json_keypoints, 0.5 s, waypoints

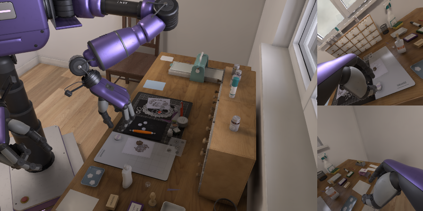R 619 76 920, 36 64 -68, 85 -52 -4, 37, tips 27 38 218, 26 126 219, 11 76 130, -17 70 116, -37 68 104. L 494 422 848, 0 0 -100, -57 -82 0, 30, tips 26 -54 218, 42 -110 219, 11 -110 219, -17 -70 116, -37 -68 104. Camera 1391 147 1684, -69 39 -61, 47 88 4
{"right": {"points": [576.3, -0.7, 1002.3, 595.1, 90.4, 921.4, 643.5, 61.1, 919.4], "thumb": [26.7, 38.2, 217.7], "index": [26.4, 126.3, 218.9], "middle": [11.1, 75.7, 129.6], "ring": [-17.2, 70.3, 115.7], "little": [-37.2, 68.2, 104.2]}, "left": {"points": [494.5, 421.8, 967.7, 479.9, 401.8, 847.6, 508.5, 442.8, 847.7], "thumb": [25.9, -53.8, 217.9], "index": [41.7, -109.7, 219.5], "middle": [10.7, -110.2, 219.0], "ring": [-17.2, -70.4, 115.9], "little": [-37.0, -68.0, 104.4]}}

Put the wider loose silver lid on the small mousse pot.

{"right": {"points": [576.3, -0.4, 1002.2, 595.1, 90.8, 921.3, 643.6, 61.4, 919.4], "thumb": [26.6, 38.4, 217.7], "index": [26.1, 126.1, 218.8], "middle": [11.0, 75.9, 129.7], "ring": [-17.2, 70.2, 115.7], "little": [-36.8, 68.3, 104.2]}, "left": {"points": [505.9, 417.9, 908.7, 491.6, 397.9, 788.7, 520.2, 438.9, 788.8], "thumb": [26.0, -53.9, 217.9], "middle": [10.6, -109.5, 218.9], "ring": [-17.3, -70.8, 114.9], "little": [-36.5, -68.0, 104.1]}}
